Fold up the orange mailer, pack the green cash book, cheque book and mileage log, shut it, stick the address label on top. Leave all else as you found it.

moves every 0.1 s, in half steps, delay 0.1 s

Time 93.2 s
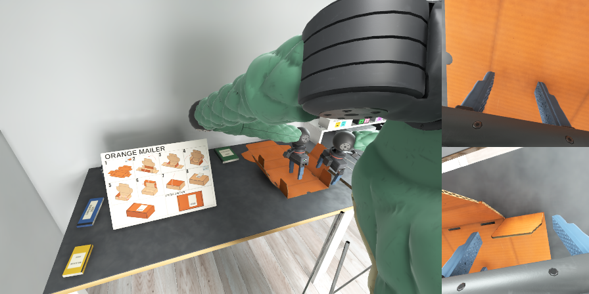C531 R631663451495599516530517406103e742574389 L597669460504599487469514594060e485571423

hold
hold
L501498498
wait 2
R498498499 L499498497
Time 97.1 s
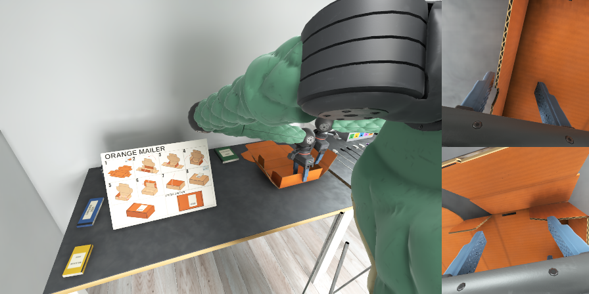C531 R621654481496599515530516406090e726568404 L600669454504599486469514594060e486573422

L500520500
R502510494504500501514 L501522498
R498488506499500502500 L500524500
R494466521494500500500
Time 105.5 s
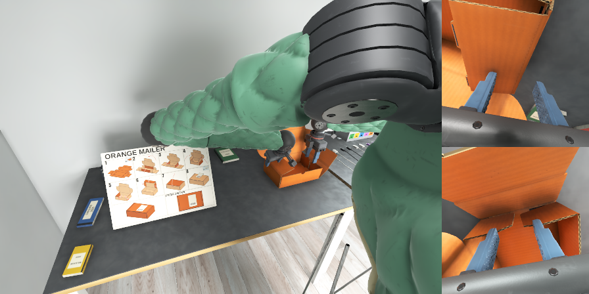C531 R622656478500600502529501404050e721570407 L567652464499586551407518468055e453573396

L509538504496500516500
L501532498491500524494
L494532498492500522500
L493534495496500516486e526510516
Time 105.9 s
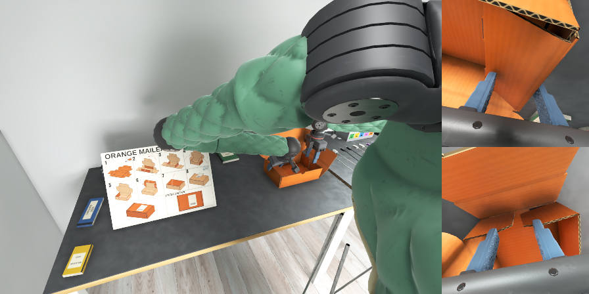C531 R621656478500600502529501404050e721570407 L570661466490586549406507468055e461578400

L489534496
L493530495499500502494
L491520495
L489504494500500500486
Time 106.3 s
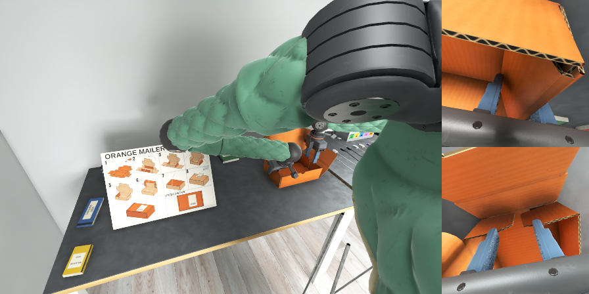C531 R621656478500600502529502404050e721570407 L568668465484586548405500468035e464580401

R505532493 L487496495
L486492493499500502490
L489492494499498504490
L493492497499498504492
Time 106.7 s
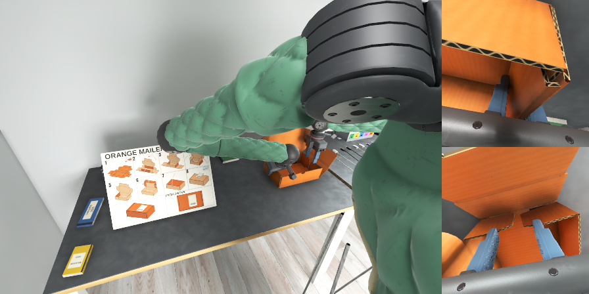C531 R622656478500600502529502404050e721570406 L566668465485586548405501468019e462580400

L496494499499500502500
hold
hold
L501506498
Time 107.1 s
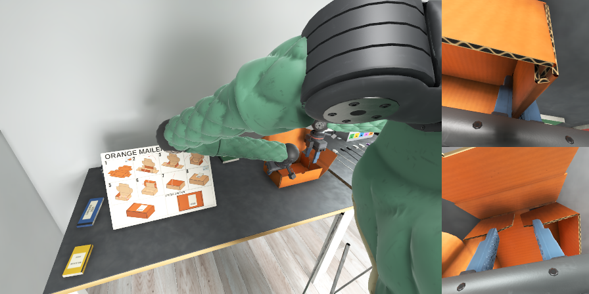C531 R622656478500600502529502404050e721569407 L565668464484586548405500468009e462579400

L501516498
L501520498
L501524498
L500524500e511508506
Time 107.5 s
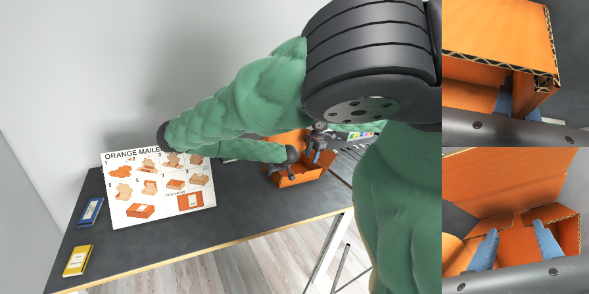C531 R621656478500600502529501404050e721569407 L565670464484586548405500468010e462580399

R505528493497500501504 L498526499
R505514493497496501500 L498528499
R505494493498494499505e498492506 L498530499
R508474490498500499500 L497530501
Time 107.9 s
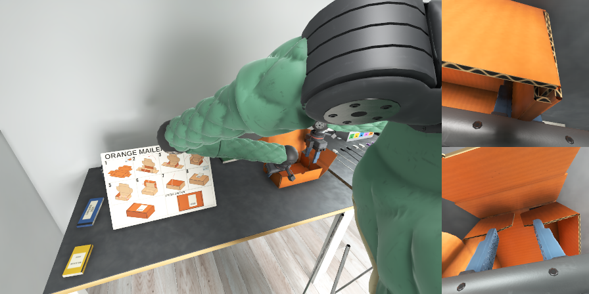C531 R621656478500600501530501404051e721570407 L565671464484587546405500468010e462580400

R514456492497510501500
R520452497497522503500
R526460499497532503500
R532466501499536504500
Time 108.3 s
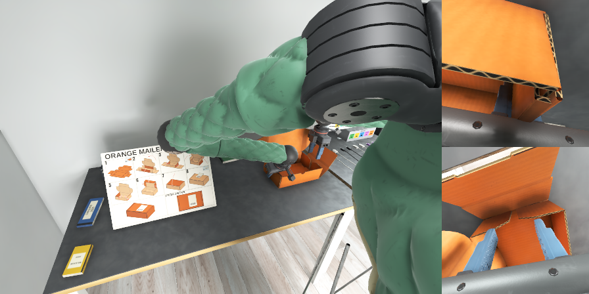C531 R624649477499600500523500403055e725566406 L565671464485588545405500468010e462580400

R532466501499538504500
R530468499497538503500
R530472500497536503500 L497526503
R533476504497536503500e519494490
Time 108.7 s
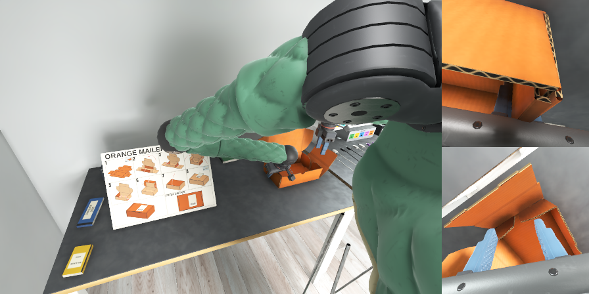C531 R631641478496600498492498400055e731566403 L565671464485588545405500468009e462580400

R534480506497538503500
R533482510499538504500
R533488510499536504500
R536492511499536504500
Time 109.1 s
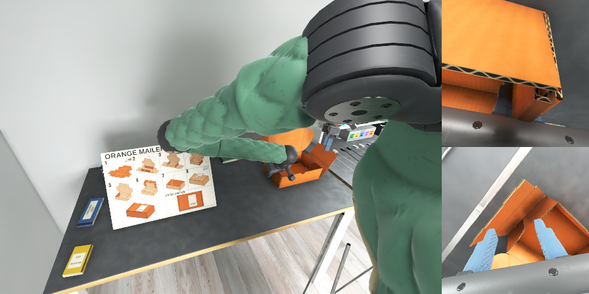C531 R638638480493600498465496406055e736565399 L565671464485588545405500468009e462580400

R536496513499536504500
R535498515497536503500
R535498515497536503500
R537496516499538504500
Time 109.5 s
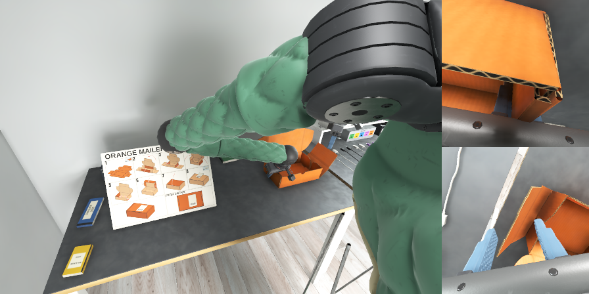C531 R646637483490599498441493419055e740566396 L565671464485588545405500468009e462580400

R535496515499536504500e509502493
R535496515497536503500
R535500515497538503500
R527510512499538504500
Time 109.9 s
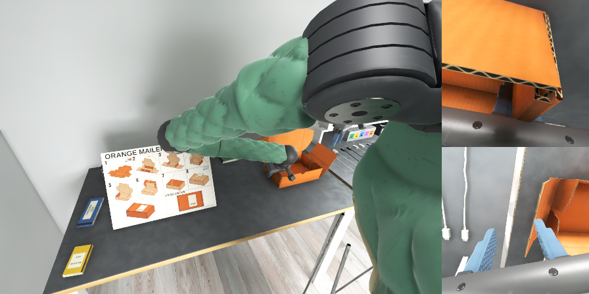C531 R652637486488599500424490436055e743567393 L565671464485588545405500468009e462580400

R519524511499536504500
R504546506499536504500
R494558504499534502500
R493542502499522502500
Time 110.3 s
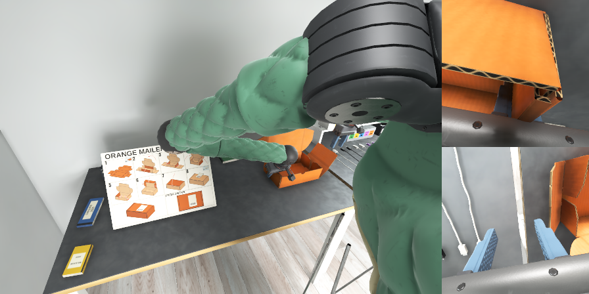C531 R657642488485599502410487459055e743571390 L565671464485588545405500468009e462580400

hold
R501500498
hold
hold
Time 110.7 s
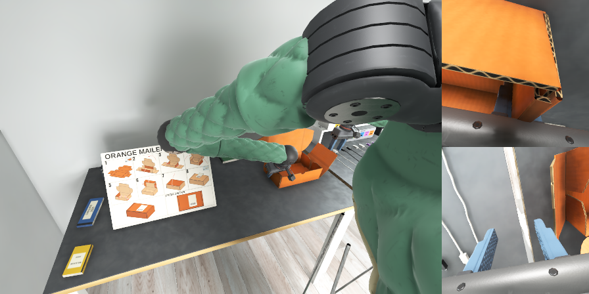C531 R656648489484599503406486468055e742574389 L565671464485588545405500468009e462580400

hold
R479500494504502501500e489502507 L496518505507500503500
R456502488510504502500 L495510507
R437498485519504505500
R429494484524504509500
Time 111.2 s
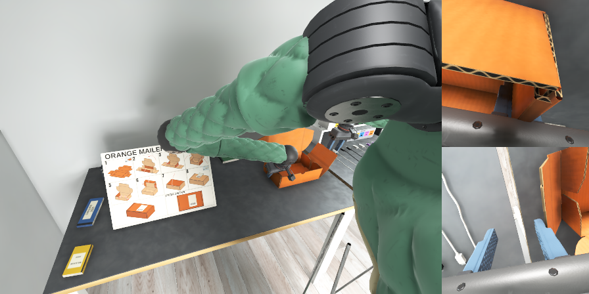C531 R651648488484598506406487469055e741575389 L565671464485588544405500468010e462580400

R423492482526504510500
R422494481524504511500
R423506484522502510500e476532495 L497510503
R430502489522502510500e478530496
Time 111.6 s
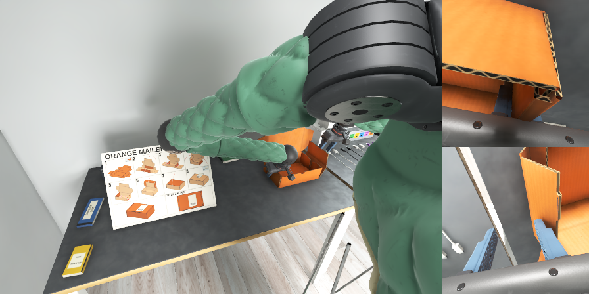C531 R636647484478595523406486470055e740580386 L565671464485588545405500468009e462580400

R438510490522502510500e478536492
R448520491520504510500e475540486
R453530493515504510500
R457536495512502509500 L497510503507502503500
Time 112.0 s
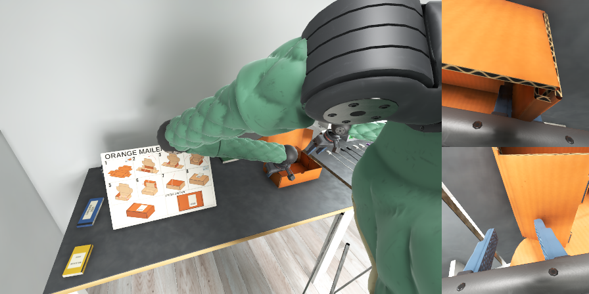C531 R623650483472588538406484469054e736587384 L565671464485588545405500468009e462580400

R470540495508500501500
R482540496505500491500
R497538497507500481500
R503532499509500476493
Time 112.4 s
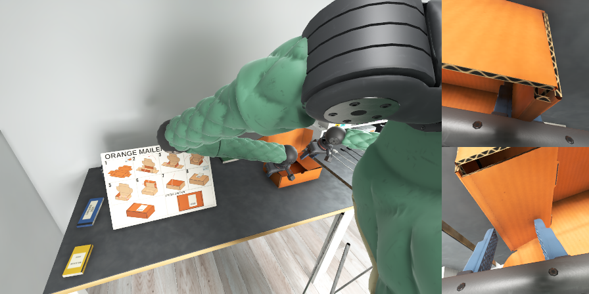C531 R616657482472586544406485469055e731594382 L565671464485588545405500468009e462580399

R508530501508500479500
R510532502503502486487
R510534502e485504505
R508532501501500498494
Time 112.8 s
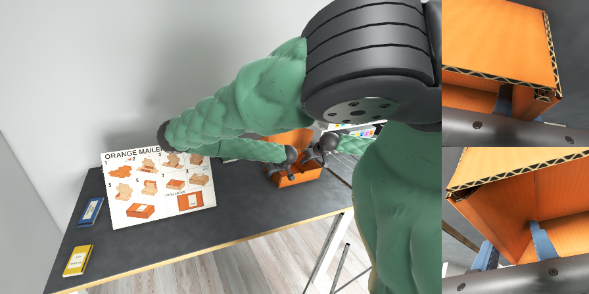C531 R617664482484586548405500469041e727596383 L565671464485588545405500468009e462580400

R514518503
R515506501500500500486
R516494504
R518492504501500498490
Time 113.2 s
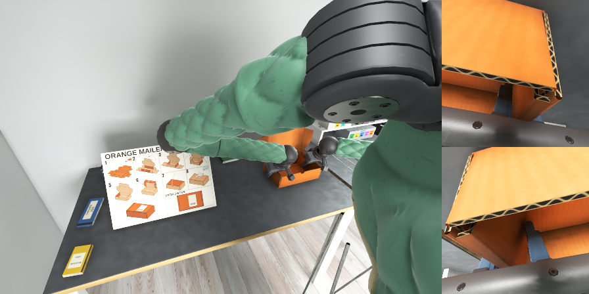C531 R619669483484586548405500469026e727596382 L565671464485588545405500468009e462580399

R514492503501502498490
R508492501501502498491
hold
R500494500501500498500
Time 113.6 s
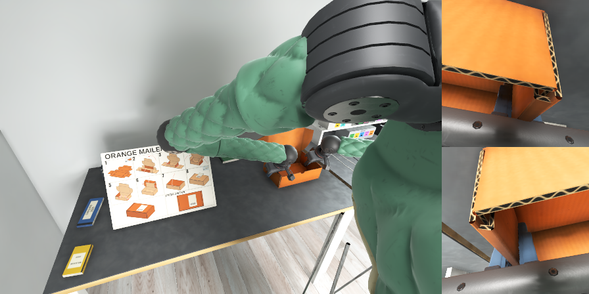C531 R621668483484586548405499469010e728595382 L565671464485588545405500469009e462580399

hold
hold
R501506498
R503516499
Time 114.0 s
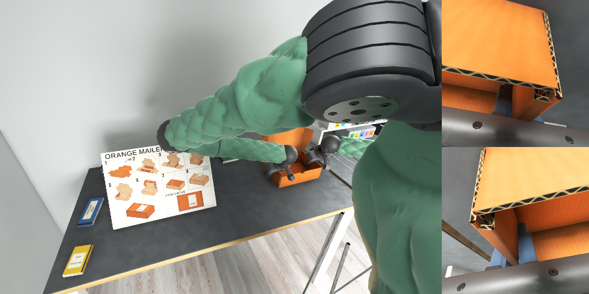C531 R621668483485586548405501469009e728595382 L565671464485588545405500469009e462580399

R501520498
R501526498
R501528498
R501528498
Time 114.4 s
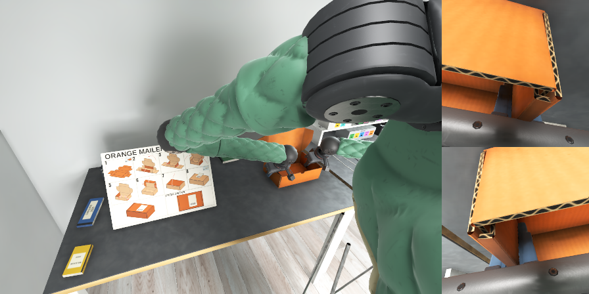C531 R621670484484586548405500469010e727596382 L565671464485588545405500468009e462580400

R503530499
R503532499
hold
hold
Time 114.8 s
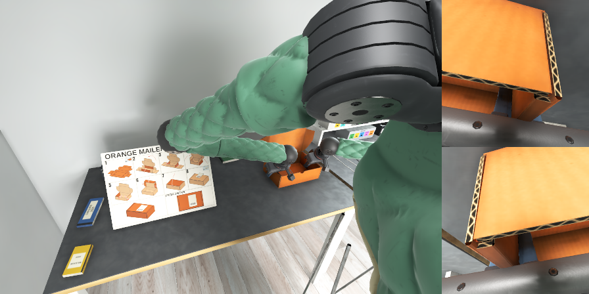C531 R621671483485587547405500469009e726596382 L565671464485588545405500468009e462580400

hold
hold
hold
R500512500 L497502501
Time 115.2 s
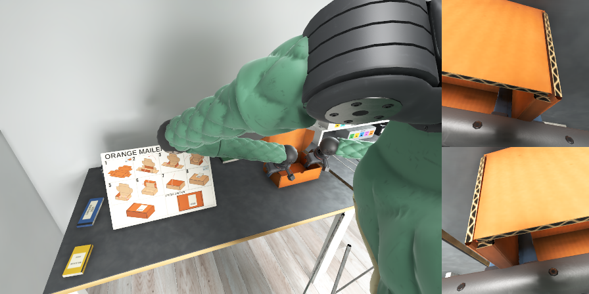C531 R621671483485587546405500469009e726596382 L565671464485588545405500468009e462580400

R500500500506500502525e502500501 L497496501506500502525
R499496502
L497496501
R501498496
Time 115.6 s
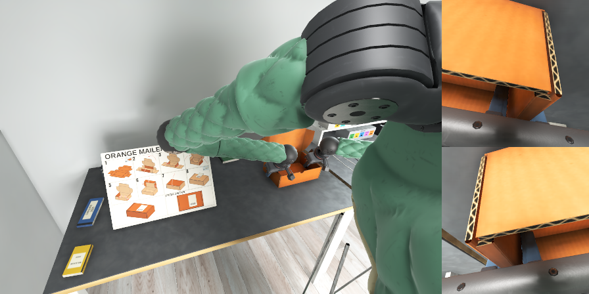C531 R621671484485587546405500469026e727596383 L565671465485588546405500468029e462580399

R503494493 L500494496
R507470477502500501500 L505468481
R511440464 L511438464e492484504
R516416452 L516414452e489478507
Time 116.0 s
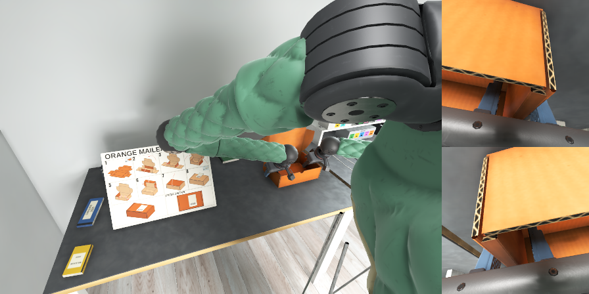C531 R621668482485587547405500469034e729595382 L565668463484587547405500468034e461579399

R517404449502498501516 L513406447500500500540e487476506
R515414465502490501500 L484422462498500499540e472468496
R511426487499480502500 L449442483494500500540
R509438505499470502500 L417460499488498498540
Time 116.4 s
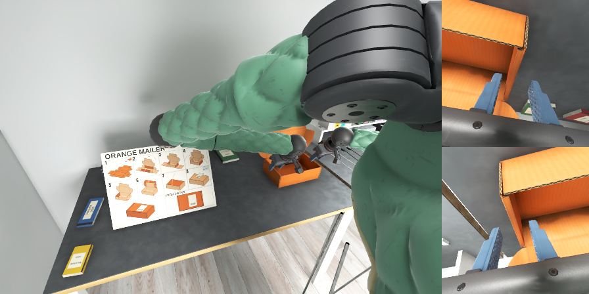C531 R625650473483586548406500466050e739589379 L566651454485587547405500468051e455573398

R509442516501464503500 L401470508487498495537
R508448520502460505500 L393476513489498496500e433434458
R509450521502460505500 L395478518489498496500
R512452524502462505500 L400488533489498496500
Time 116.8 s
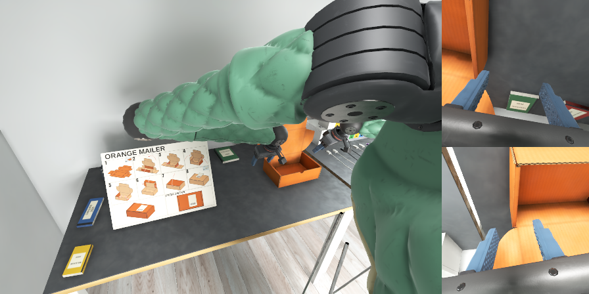C531 R626638476470585543417499444050e746579381 L546644455487591539405500468074e440560389

R514460526500462504500 L412500546491500497500
R516464532500462504500 L425504568491500497500
R515466533502462505500e500458530 L441508585489498496500e509488521
R515470535503462503500e493466530 L455512597487498495500e526500540
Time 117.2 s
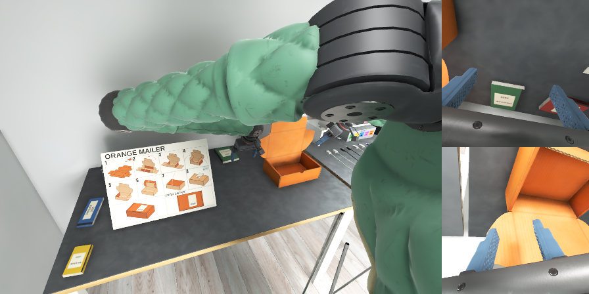C531 R629629482457584533436497423050e750568385 L526644465489594532406500467110e432551383

R516472536501462503500 L468514597486498497500e536510547
R516474536500462504500 L470518598484498496500e544518553
R516474536502460505500 L472520598483498494500e552522560
R514480531503460503500 L471522594481498493500
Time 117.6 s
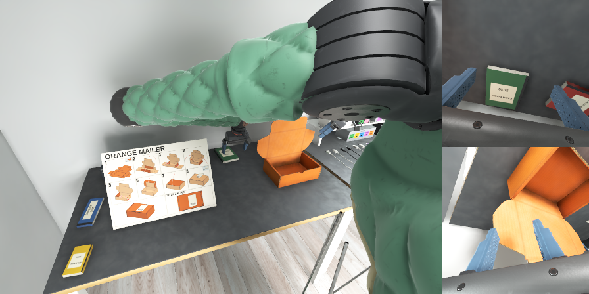C531 R632624491447582520460497408050e750562390 L518648487492597521406500465110e437551391

R514480531503462503500 L471524594479498492500
R511484528503462503500 L474528593479498492500
R509492521503462503500 L476536581481498493500
R505494515503462503500 L485550552489498496500
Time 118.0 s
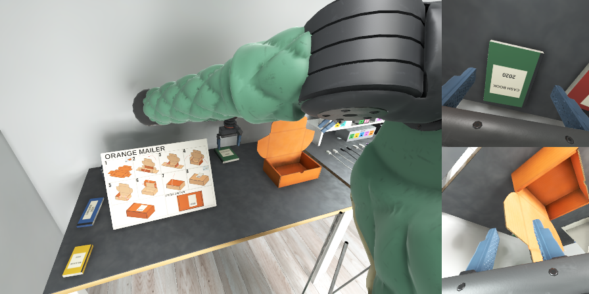C531 R634620498441580505488498401050e745561395 L511654508498600506407500464110e449556402

R505496510501462503500 L494560521e558538534
R504496508501462503500 L500542500499500502500e539524521
R502500507502464505500
R489514500503472503500
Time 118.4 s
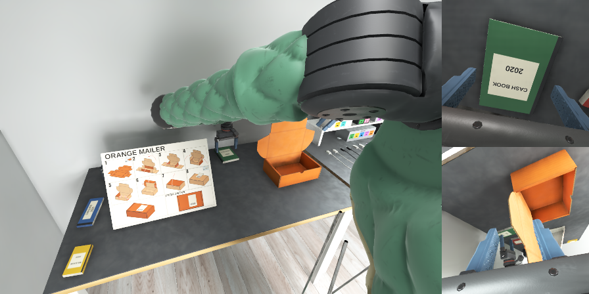C531 R635620501439579491513499401050e737562400 L509664515500600500407500463110e457561408

R481528495502482501500
R483522494
R497508497500498500500
L501496498
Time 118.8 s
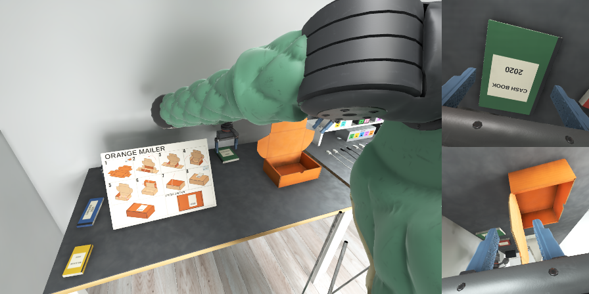C531 R632624501440578481531500405050e731564403 L509665515500600500407500463110e458561408

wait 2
R501496498
hold
L501494496
hold
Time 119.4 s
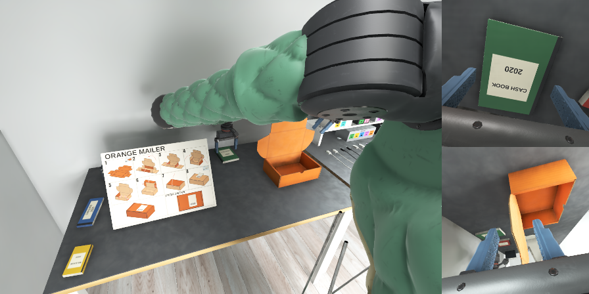C531 R632625501440578481531500405050e731564404 L509665515500600500407500463110e458561408

hold
L503496499
hold
L504502500498500506500
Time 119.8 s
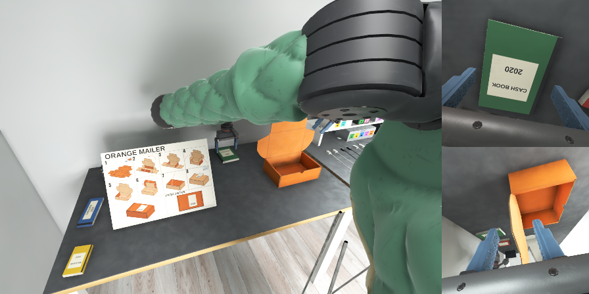C531 R632625501440578481531500405050e731564404 L509665515500600500407500463110e457561408

L508512501493500519500
L512522502492500521500
L508526501495500513500
L497520497
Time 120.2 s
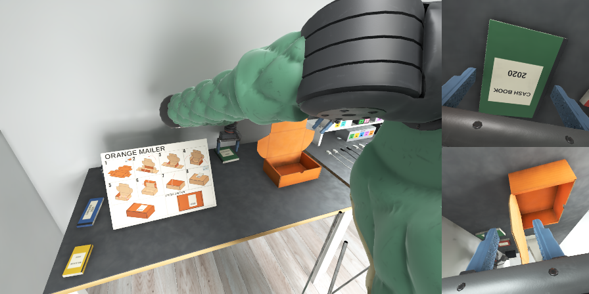C531 R632625502440578481531500405050e731564404 L511669516489599496408488464110e463563412

L490508492
L488502491504500495500
L494508493508500484500
L499510497509500482500
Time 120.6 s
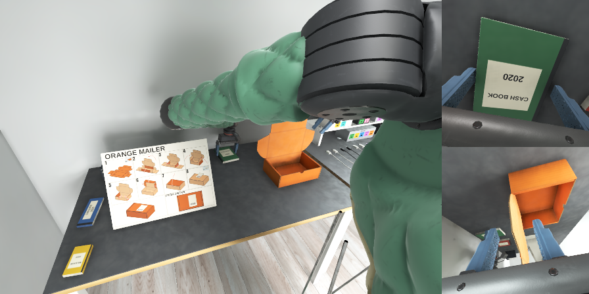C531 R632625501440578481531500405050e731564404 L509672515491600497407491464110e463564412

L504506500505500487500
L508502501
hold
hold
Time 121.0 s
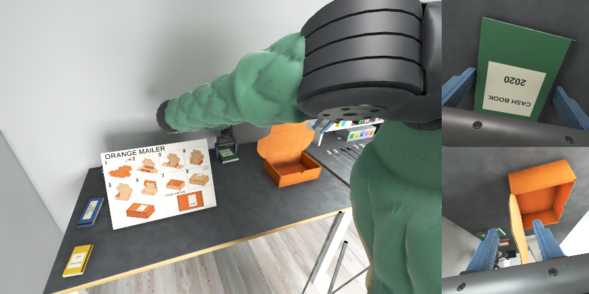C531 R632625501440578481531500405050e731564403 L509674515500600500407500464110e461566409

L501494498500500500460
L501494496500500500460
L501496496500500500460
L501496498500500500460
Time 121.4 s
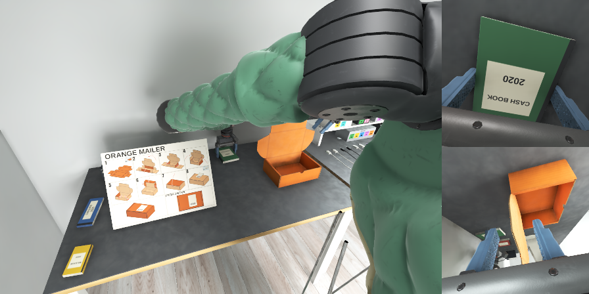C531 R632625501440578481531500405050e731564404 L509673515500600500407500463104e461566409

L501492498500500500490
L501470498500500500490
L503444499500500500490e502482511
L501420498e492470510
L501406498e489468507
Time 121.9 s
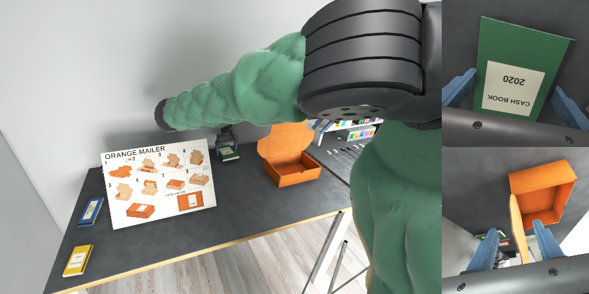C531 R632625502440578481531500405050e731564404 L509668515500600500407500464104e459563408

R501496496 L501404496e492474505
L503408499e496474509
L503446497e505484510
L501478498e514500514
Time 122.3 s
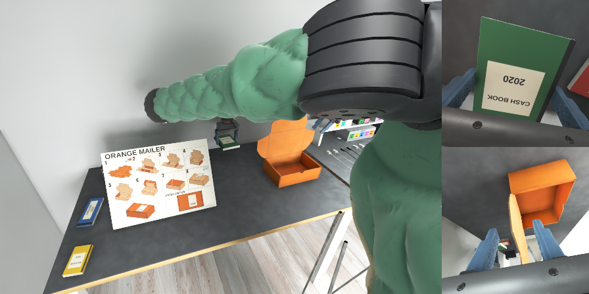C531 R632624501440578481531500405050e731564403 L509649515500600500407500464104e453555407

L503496499500500500500
hold
hold
hold
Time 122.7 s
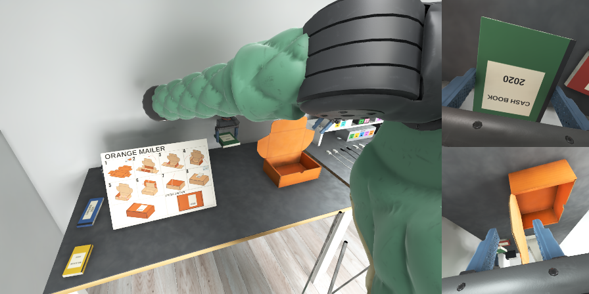C531 R632625501440578481531500405050e731565404 L509647515500600500407500463104e452554407

L502494494
hold
hold
hold
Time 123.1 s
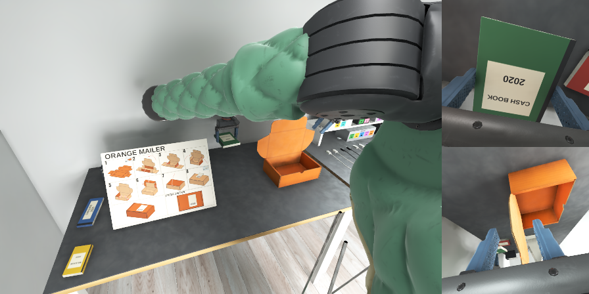C531 R632625501440578481531500405050e731564403 L509647515500600500407500463104e452554407

L518474464500516500500
L532452431500532500500
L537440413500538500500
L539440414500538500500
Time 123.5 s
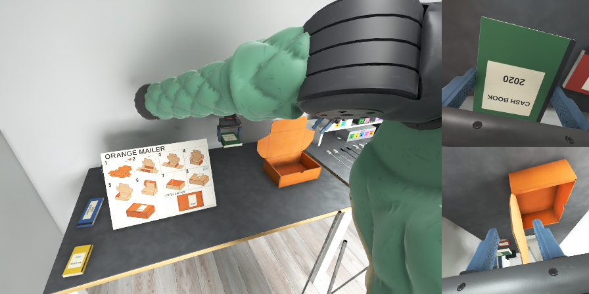C531 R632625502440578481531500405050e731564404 L514641506500600500402500478104e448552404

L540442415500538500500e477478483
L540444415500538500500e480476486
L541444413498538499500
L542444409498538499500
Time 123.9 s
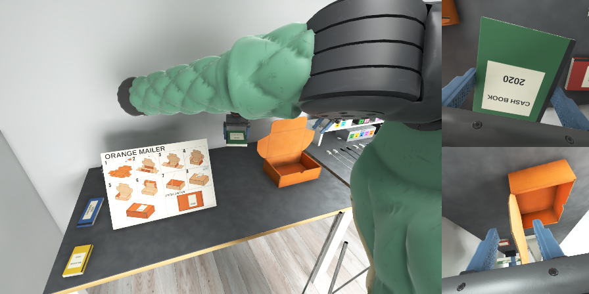C531 R632625501440578481531500405050e731565404 L522630488500600501400500506104e440545397

L542446405497536501500
L543450403499532502500
L550460406500530500500
L558470408498530499500e504498506
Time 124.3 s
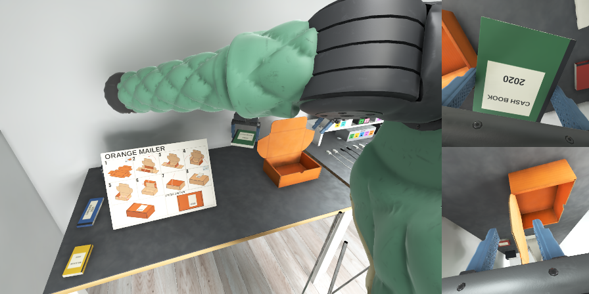C531 R632625501440578481531500405050e731565404 L531620469499600501405499531104e434541391

L574486421498532499500e519508524
L590500437500534500500
L600518461500536500500
L601530482500536500500
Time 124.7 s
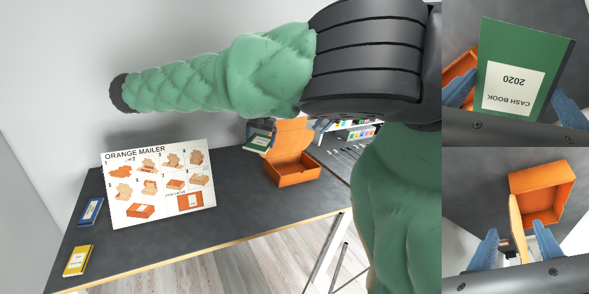C531 R632625501440578481531500405050e730565404 L547619454500600501415500553104e436542394

L600540501500536500500
L598546513500536500500e587546571
L594550522500538500500e589540570
L591552530500538500500e591540564
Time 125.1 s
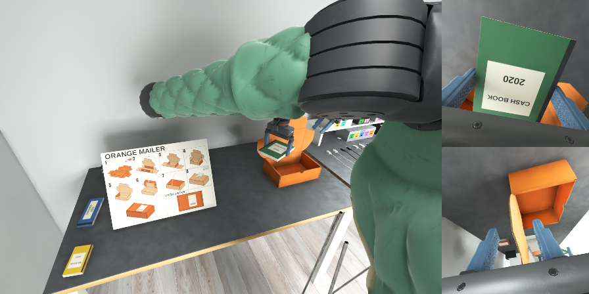C531 R632625502440578481531500405050e730565404 L566627454500600500430500571104e451551407

L586554532500536500500e592538558
L585554534503536499500e593534554
L583554535503536499500
L577558535500532500500
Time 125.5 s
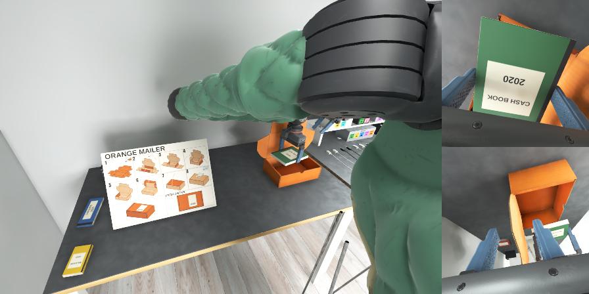C531 R632625501440578481531500405050e730564404 L587642463500600500456500590104e469559419

L546572530500520500500
L521586525503510499500
L500592513503504499500
L495590502e534540496
